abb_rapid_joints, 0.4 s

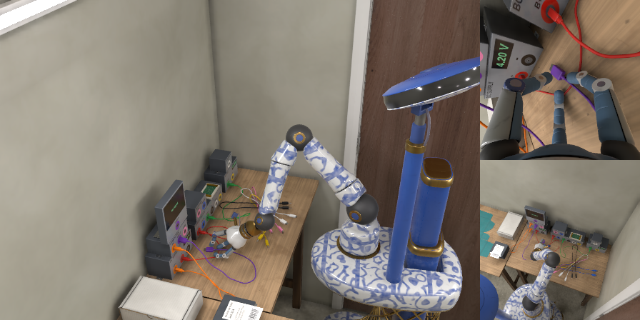R joints 27 45 44 129 34 -46 137, 593 70 862, 76 0 -64, -64 1 -76, 30, tips 0 -23 147, 19 10 147, -22 10 148. Torso joints 507. Base. Camera 141 1453 2189, 20 -82 -54, -98 -21 -4
MoveAbsJ [26.7,44.8,43.7,128.9,33.8,-45.5,136.5], vmax, fine, tool0;
g_MoveTo 29.5;
Set_thumb [0.0,-22.6,146.6];
Set_index [18.8,10.4,146.7];
Set_middle [-21.9,10.5,147.9];
Set_torso [507.4];
Set_base [0.0,0.0,0.0];

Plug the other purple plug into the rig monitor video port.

MoveAbsJ [27.1,42.8,44.0,129.0,35.4,-43.6,135.6], vmax, fine, tool0;
g_MoveTo 34.9;
Set_index [25.4,18.7,148.5];
Set_middle [-11.9,19.4,145.9];
Set_base [0.2,0.0,0.0];
